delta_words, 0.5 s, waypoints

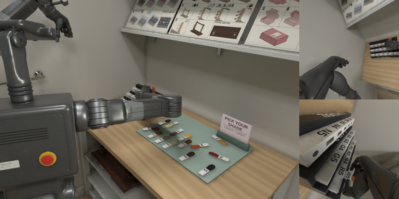R 40 522 1307, 74 27 62, -63 -4 77, 17, tips 16 25 106, 17 69 108, 6 43 71, -10 41 61, -22 40 55. L -422 142 1094, 1 100 8, -20 8 -98, 96, tips 15 12 123, 21 -106 124, 4 -106 125, -13 -107 122, -28 -104 102. Base. Camera 650, 1 39 92, 100 -3 0

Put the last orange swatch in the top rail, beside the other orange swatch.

R left 7 up 3 near 12 tipaway 0 open 1t501501500i500499500m500500503r500499504l501500503 L right 0 tipaway 0 B500500500
